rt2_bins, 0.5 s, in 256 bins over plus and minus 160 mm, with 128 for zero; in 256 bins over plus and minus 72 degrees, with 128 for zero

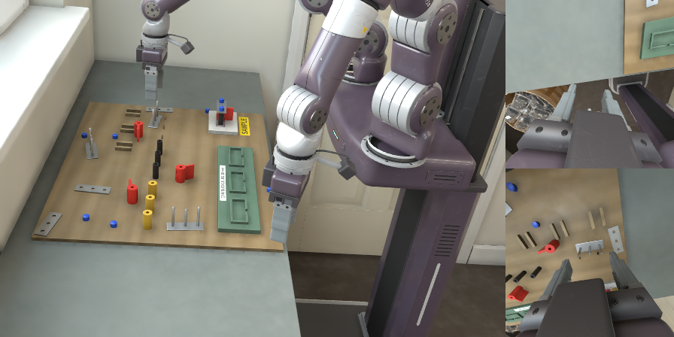R 573 -263 105, 0 0 -100, -10 -100 0, 72. L 291 368 152, 0 0 -100, -34 -94 0, 50. Base. Camera 448 1184 759, -9 -85 -52, -99 5 11

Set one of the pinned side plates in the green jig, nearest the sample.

0 126 129 89 128 128 128 60 128 128 128 128 128 128 119 128 128 128
